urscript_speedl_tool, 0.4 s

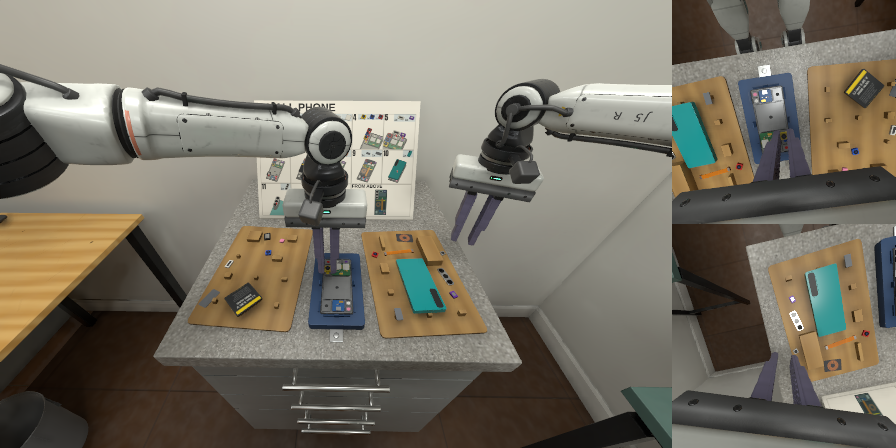R 274 351 378, -1 100 0, -93 -1 36, 22. L -17 374 316, 0 100 -1, -100 0 2, 12. Base. Head 0 40. Camera 418, 0 64 76, 100 0 0

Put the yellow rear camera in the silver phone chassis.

speedl(in_tool([0.000, 0.000, 0.000, 0.00, 0.00, 0.00]), a=5) # right
rq_move(210) # right
speedl(in_tool([-0.002, -0.001, 0.007, 0.00, 0.00, 0.00]), a=5) # left
rq_move(234) # left
set_base([0.000, 0.000, 0.000])
set_head([0.00, 0.00])
